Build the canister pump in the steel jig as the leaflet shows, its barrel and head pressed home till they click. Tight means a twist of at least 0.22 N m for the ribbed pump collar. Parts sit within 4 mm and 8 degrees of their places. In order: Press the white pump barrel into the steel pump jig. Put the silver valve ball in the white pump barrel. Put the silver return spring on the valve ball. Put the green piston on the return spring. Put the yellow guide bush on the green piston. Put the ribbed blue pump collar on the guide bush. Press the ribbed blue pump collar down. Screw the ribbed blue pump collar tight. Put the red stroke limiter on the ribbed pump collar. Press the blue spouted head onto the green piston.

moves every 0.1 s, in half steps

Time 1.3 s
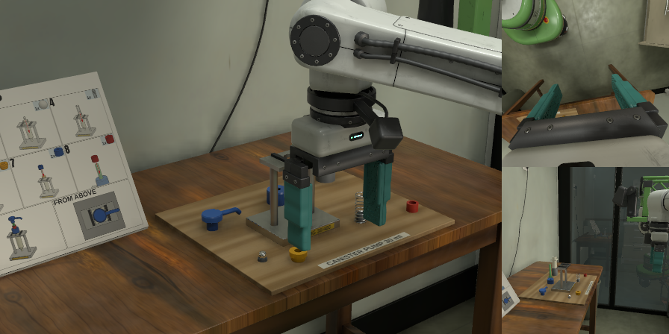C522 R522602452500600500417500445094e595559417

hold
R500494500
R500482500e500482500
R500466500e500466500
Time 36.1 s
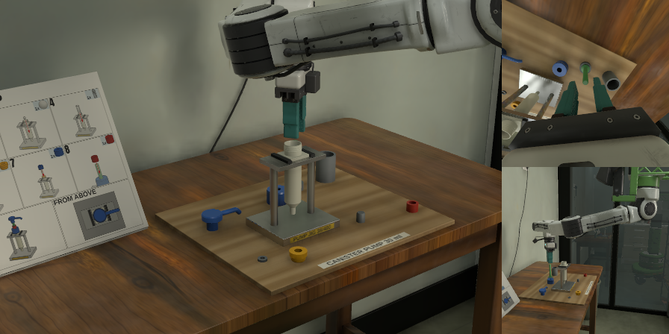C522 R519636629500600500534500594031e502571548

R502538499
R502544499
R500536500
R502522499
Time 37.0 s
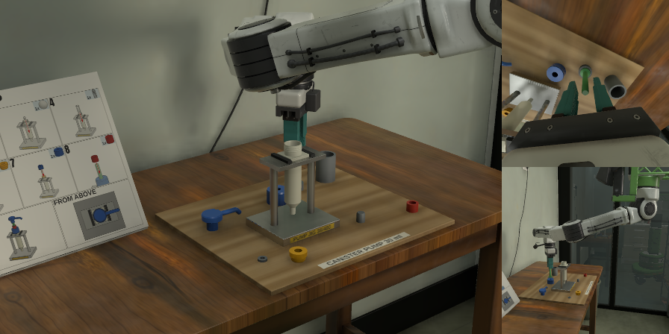C522 R519645629500600500534500594030e504576548

hold
hold
hold
hold
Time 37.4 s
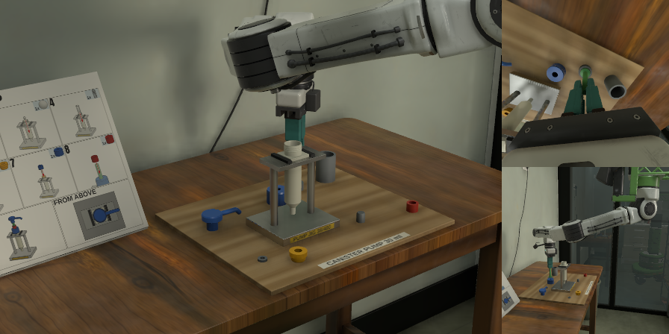C522 R519645629500600500534500594010e504576548

hold
R500500500500500500496
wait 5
R500474500e494480500
R499446498
R499418488
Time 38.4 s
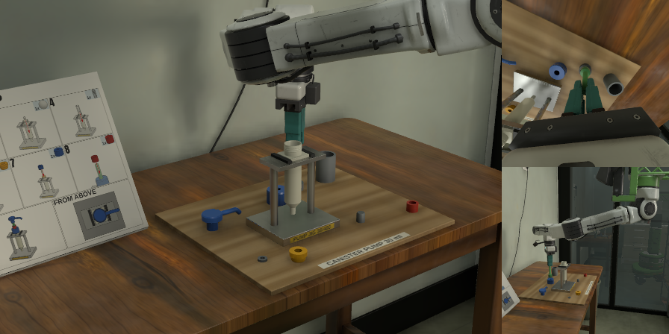C522 R519640629500600500534500594010e503573548

R499408473
R498404455
R496412443e469452449
R494422429
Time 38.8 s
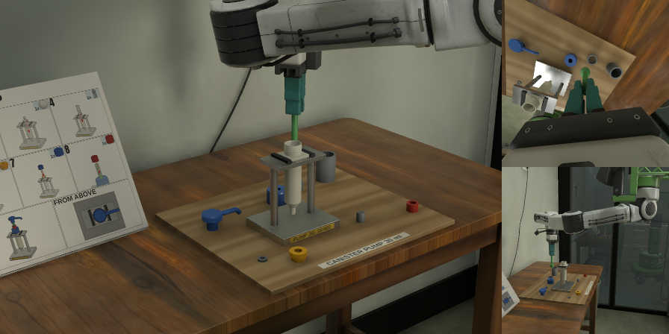C522 R518621620500600501534499594010e497564540

R496430420
R494436412
R495442410e479486421
R495448408e486506421
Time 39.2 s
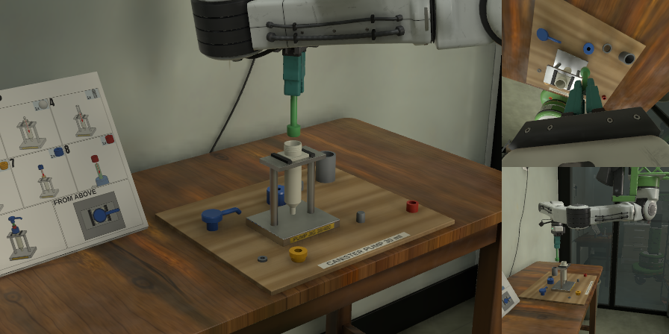C522 R517607602500600501534499594010e492558524

R493456410e491512424
R494476427e495508437
R496498449e497506453
R499508473
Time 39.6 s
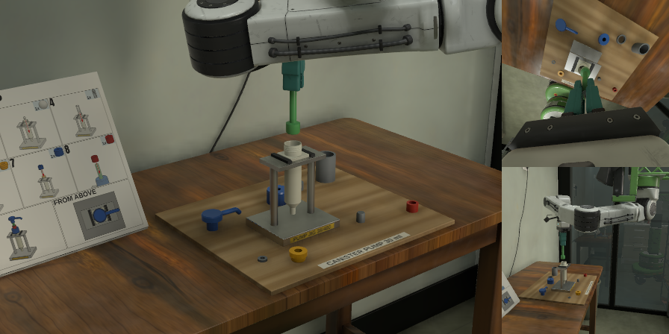C522 R516602587500600500534500594010e490560511

R499506490
R502504499
hold
hold
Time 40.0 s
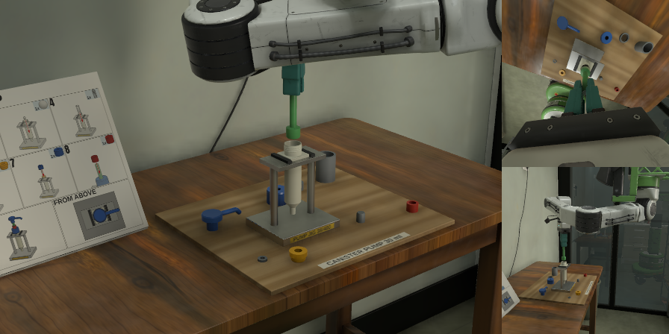C522 R516603586500600500534500594010e490561509

hold
R500512500e499490496
R498526501e500496494
R498536501e500500494
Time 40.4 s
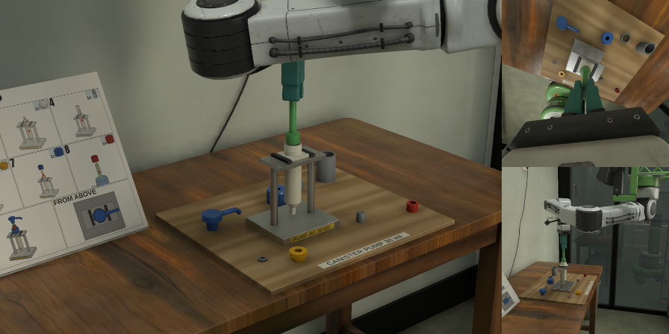C522 R516606586500600500534500594010e490560509

R500544500e500506494
R500544500
R500536500
R500524500
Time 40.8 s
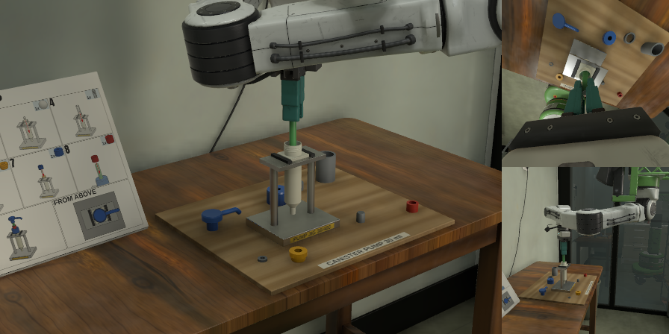C522 R516615586500600500534500594010e491563508

R500510500
hold
hold
R502500499500500500514
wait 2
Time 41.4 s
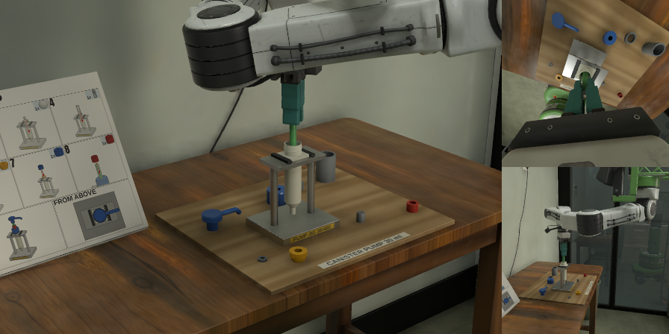C522 R516616586500600500534500594011e491564508

hold
hold
hold
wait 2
R500474500
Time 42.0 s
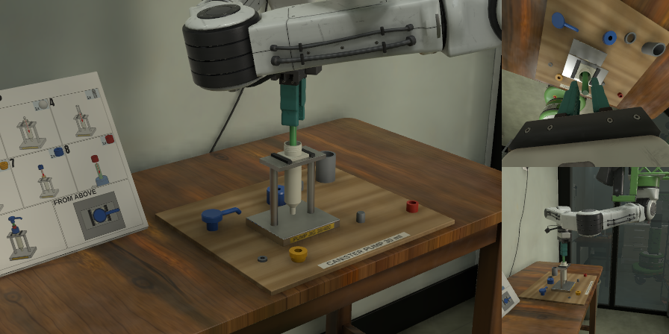C522 R516616586500600500534500594024e491564508

R500448494500500500525
R499442469e497482476
R500456442e500494450
R502492418e506508419
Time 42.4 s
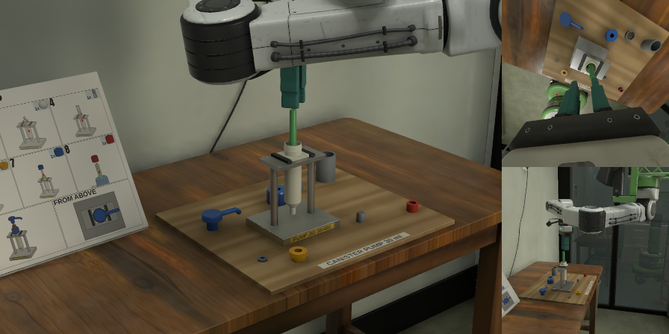C522 R516606580500600500534500594024e490560503

R503530410e512510405
R503562414e519526405
R502578429e524544418
R501588446e527552434
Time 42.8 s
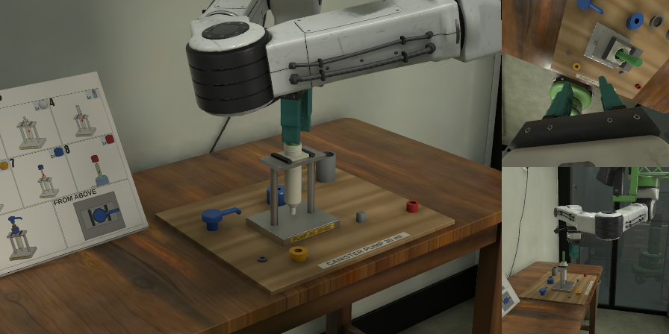C522 R517616563500600500534500594049e494566483

R501596458e527550449
R502602470
R502604479
R500604485
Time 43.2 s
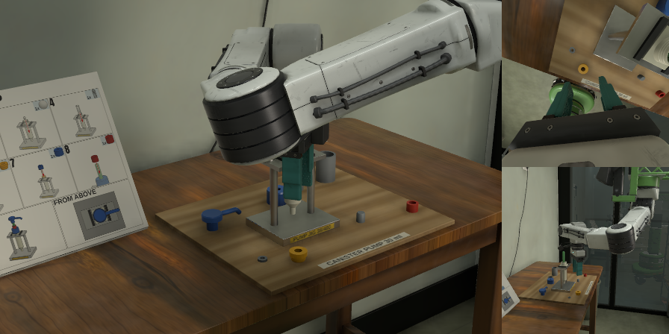C522 R517635556500600500534500594049e500577475

R499600490
R500582494
R501558498
R500532500
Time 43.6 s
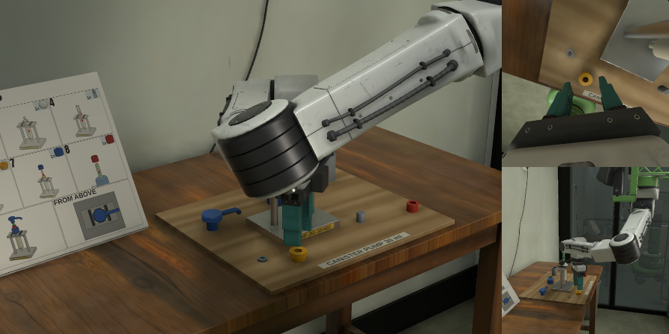C522 R517656554500600500534500594049e504586473

R500514500
hold
hold
hold
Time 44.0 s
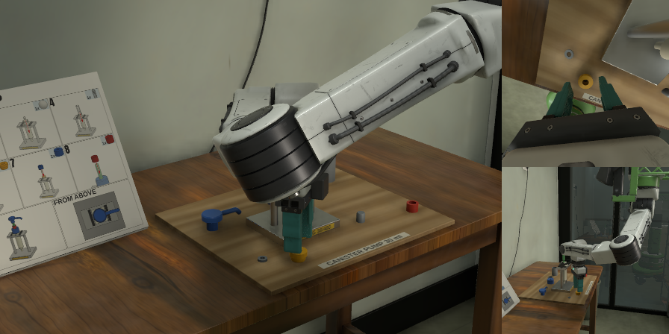C522 R517658554500600500534500594049e504587473

R500510500
R500520500
R500524500
R500520500
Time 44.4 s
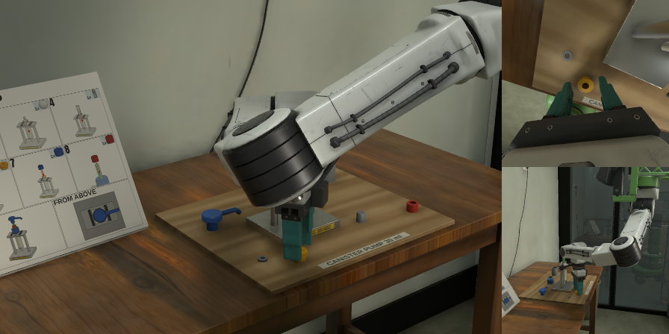C522 R517661554500600500534500594049e505588473

R502512501
R502504501
R500500500
R500500500500500500472
hold
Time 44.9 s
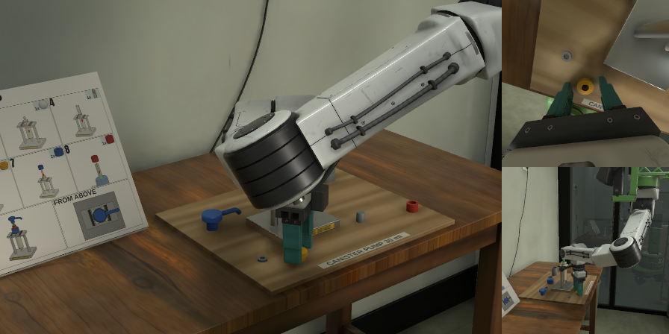C522 R517663554500600500534500594049e505589474

hold
R500498500
hold
hold
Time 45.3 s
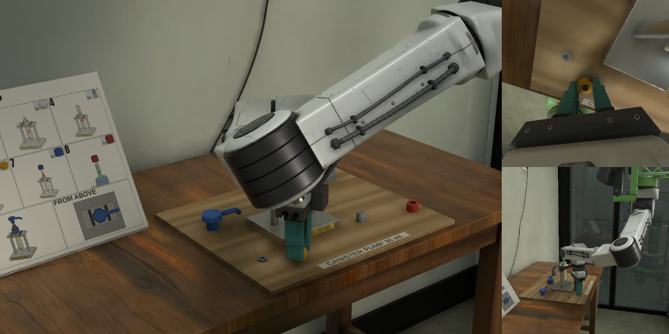C522 R517662554500600500534500594028e505589474

hold
hold
R500476500500500500493
R500448500
R501420502
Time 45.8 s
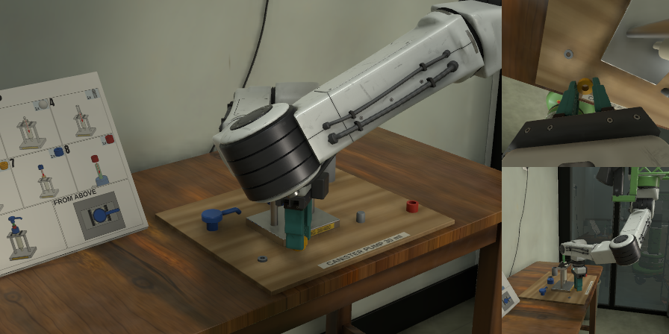C522 R517655554500600500534500594028e504587473

R499406504
R500398508
R499398513500502500500
R499398519
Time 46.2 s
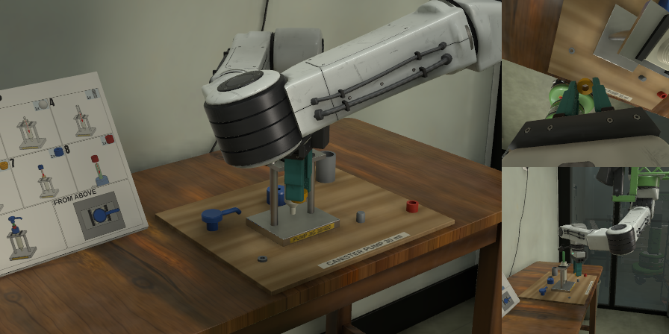C522 R517634557500600500535500594028e500577475

R499400525500502500500
R500402535500504500500
R499408546
R499418561499506498500
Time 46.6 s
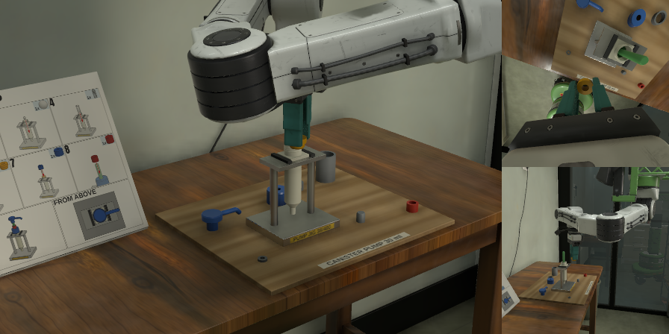C522 R517614565500600500537500593028e494566484

R498430573500508500500e479468587
R497444584500508500500e484472598
R497456586500508500500e491488594
R499480569500506500500e496486572
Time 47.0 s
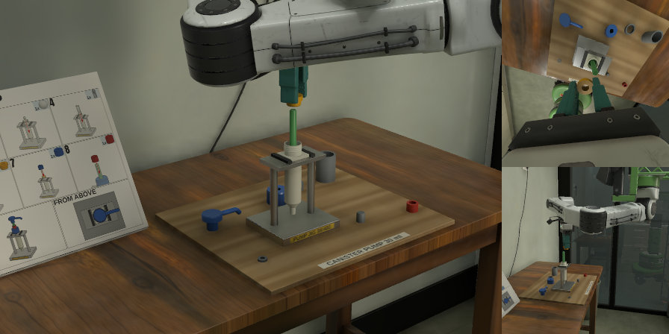C522 R516603582501600500543500590028e490561503

R501504546
R498512521501502502500
R500508508
R500504500
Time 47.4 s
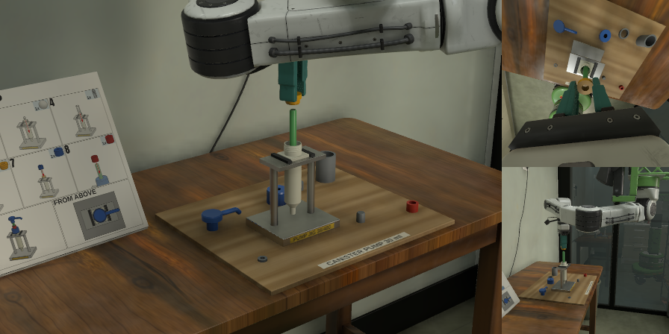C522 R516605586500600500544500590028e490560509

hold
hold
hold
R502512499
R502524499
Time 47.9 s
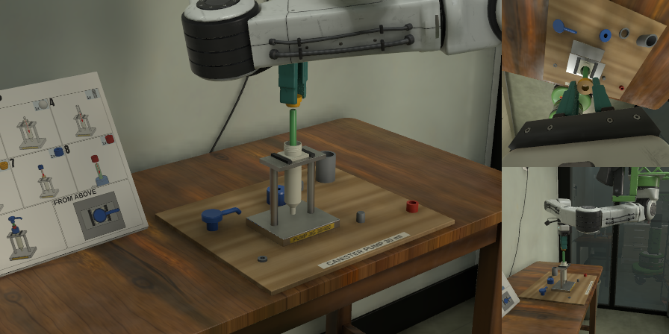C522 R516607586500600500544500590028e490561509

R502536499
R500546500
R500558500
R498562501
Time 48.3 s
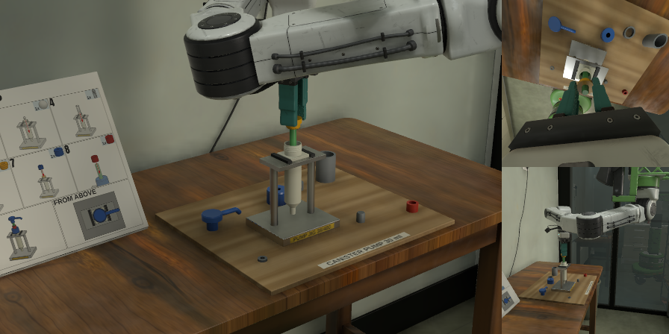C522 R516617586500600500544500590028e491566508

R500554500
R500538500e505518495
R502522499e501506496
R500510500
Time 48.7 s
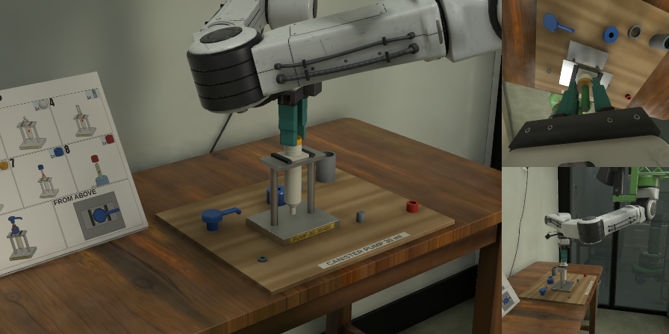C522 R516625586500600500544500590028e492571507

hold
hold
R500500500500500500515
hold
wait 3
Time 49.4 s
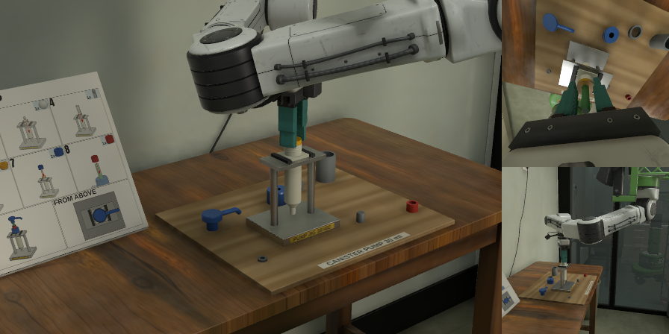C522 R516625586500600500544500590035e492571507

hold
hold
hold
R502470499
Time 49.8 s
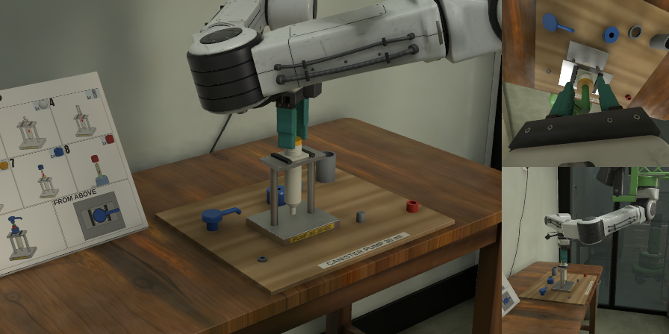C522 R516625586500600500544500590043e492571507

R500438500
R501410502
R498404509500502500518
R491436540500510500500e495454541
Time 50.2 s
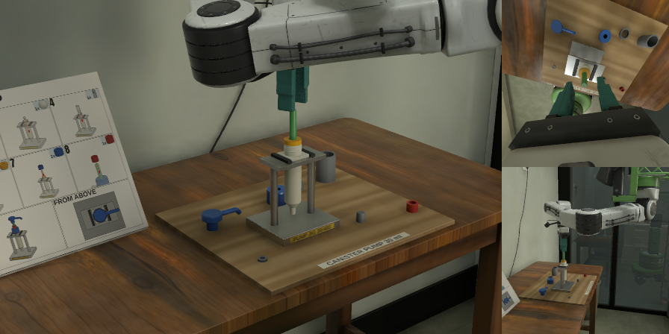C522 R516609587500600500545500590043e491563509

R482484574499516498500
R480530589499520498500
R480560585500518500500
R484584569501514502500
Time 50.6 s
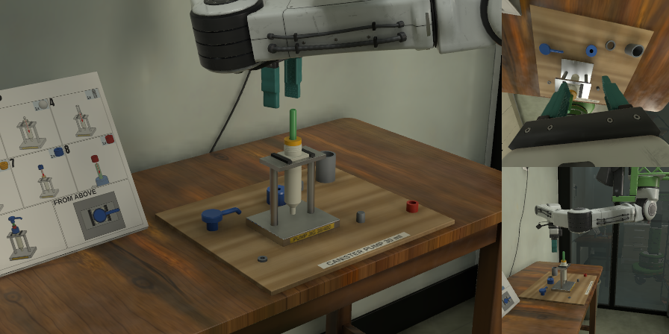C522 R512614605500600499556500583061e492562524

R488600551501512502500e517544537
R491610534502508501500e517550522
R494614523502506501500e517552516
R496614516
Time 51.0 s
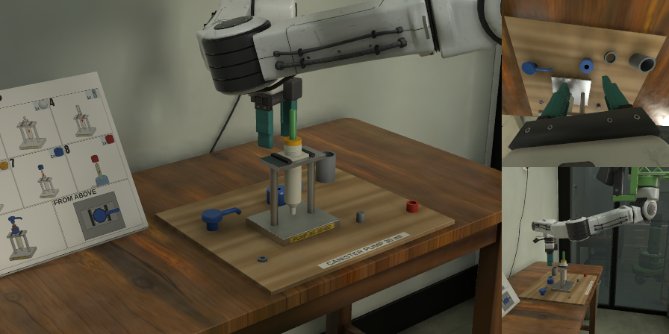C522 R510637612500600500561500579061e496572530

R499610511
R499590504
R500564500
R500536500500502500500
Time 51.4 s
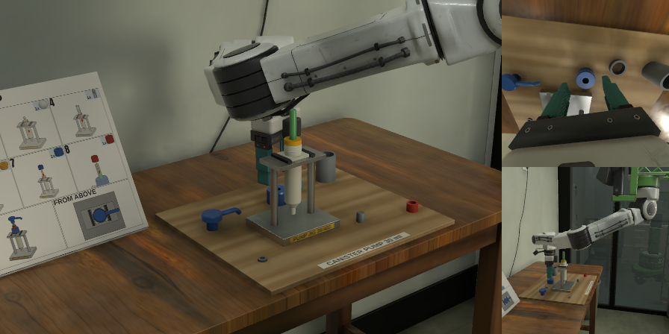C522 R510654613500600500561500579061e499582532

R500516500
R500504500
hold
hold
hold
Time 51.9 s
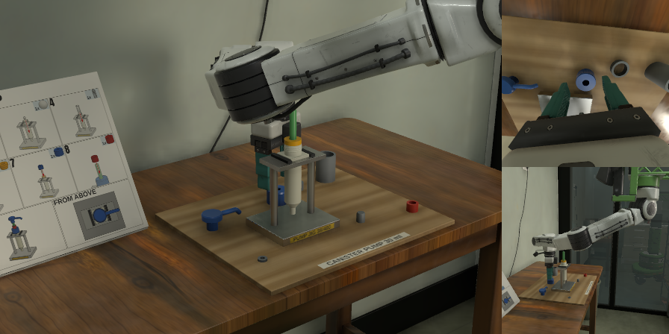C522 R510655613500600500562500579061e500583532

R502516499
R502534499
R504540499
R502532499
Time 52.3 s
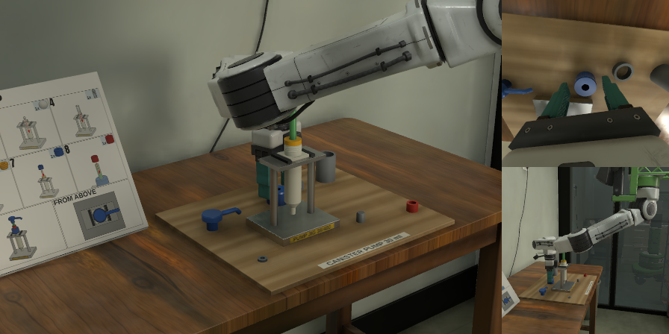C522 R510661613500600500562500579061e501586532

R500518500
R500506500
hold
R502500499500500500468
hold
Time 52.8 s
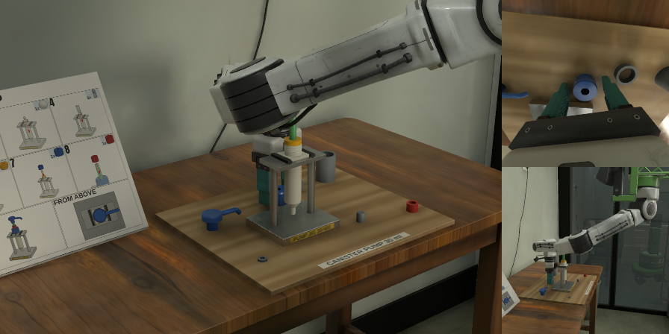C522 R510663613500600500562500579061e502587533

hold
hold
hold
hold
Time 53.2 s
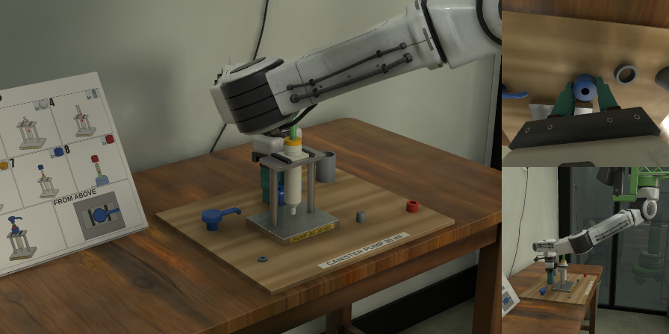C522 R510663613500600500562500579039e502587533

hold
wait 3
R500470500e489478499
R500438500
R498410499500498500500
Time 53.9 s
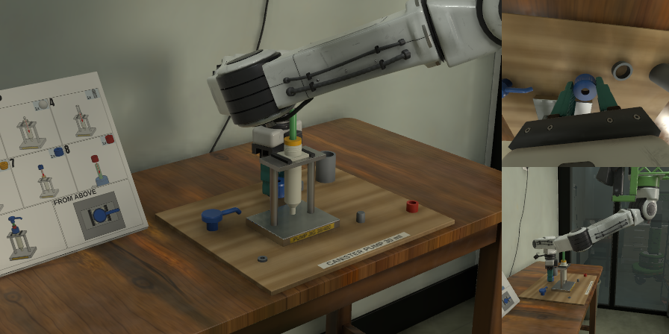C522 R510659613500600500562500579039e500583532

R499394498
R500384500500498500500
R501384498500496500500e481438499
R501386496500494500500
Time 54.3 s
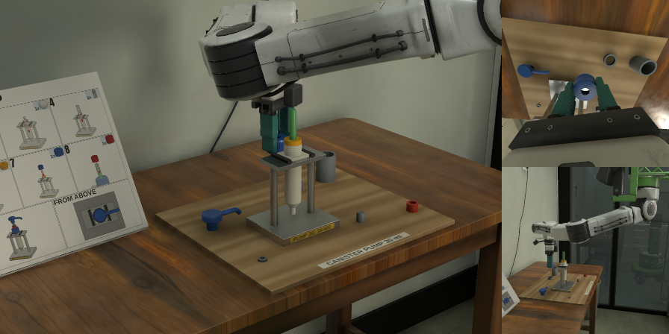C522 R510634613500600500560500580039e496572531

R501386496500492500500
R502386493499488498500
R504392491498482499500e491444498
R504424486498472501500e493454498
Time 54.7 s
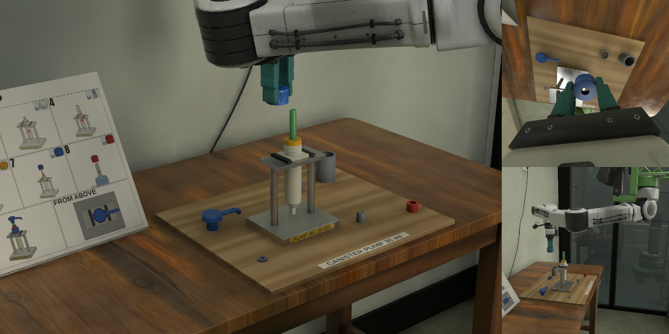C522 R510610611500600500553500585039e494561531

R505458482500464500500
R504484478500460500500
R505494480500460500500
R505502480500460500500
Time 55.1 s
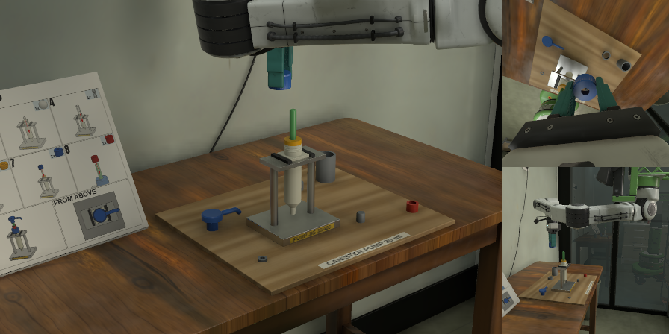C522 R511604607500600500527500596039e493558528

R505500480499460498500
R505500480499460498500
R507500479498462501500
R504500478498462501500e497494482
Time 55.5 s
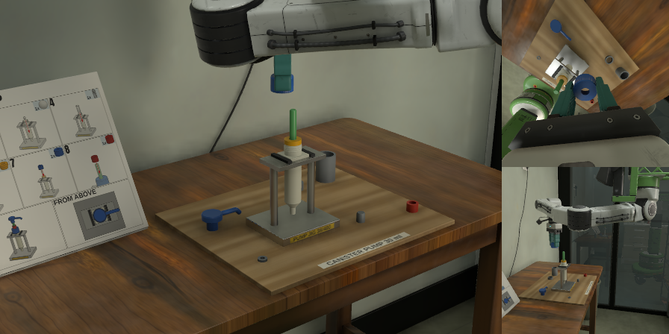C522 R512605603500600500498500600039e492560524

R505500480500460500500e495482481
R505500480500460500500
R507500479500460500500
R505496480500460500500
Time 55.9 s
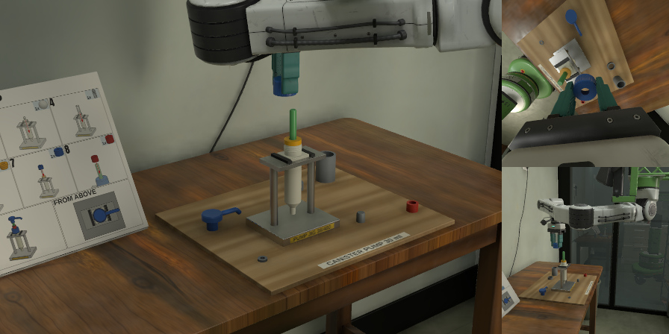C522 R513605599500600500469500595039e491559520

R504500478500460500500
R504500478500460500500
R507498479500462500500
R505498480499462498500
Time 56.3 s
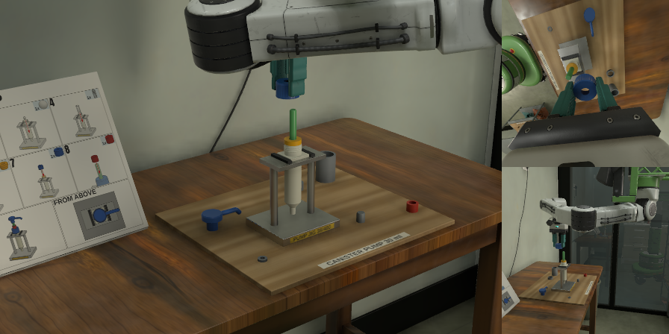C522 R514605594500600500443500582039e491560516

R505500480499460498500
R505500480500460500500e499500482
R505500480498460501500e496484480
R505498480500460500500e496482480
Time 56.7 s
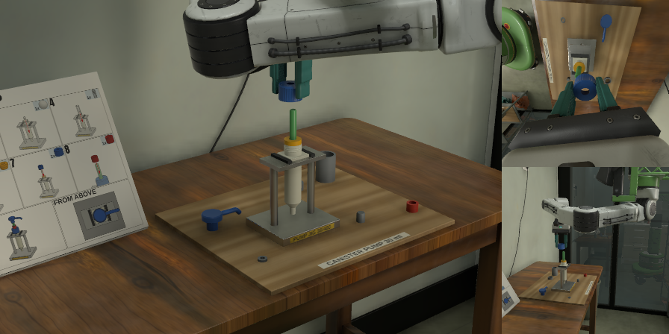C522 R515605590500600500422500562039e490560513

R505500480500462500500
R505502482500470500500
R503502489500478500500
R502504493500488500500
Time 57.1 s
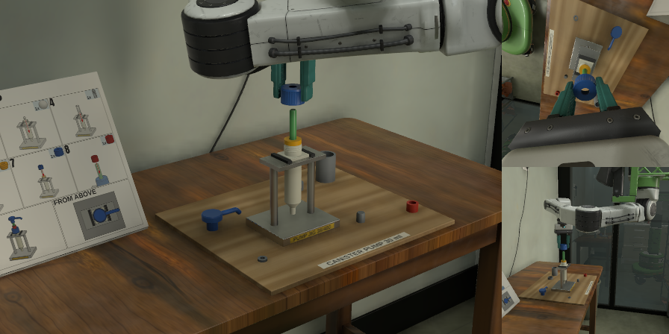C522 R516605587500600500409500542039e490560509

R501504498
hold
R500500500
hold
hold
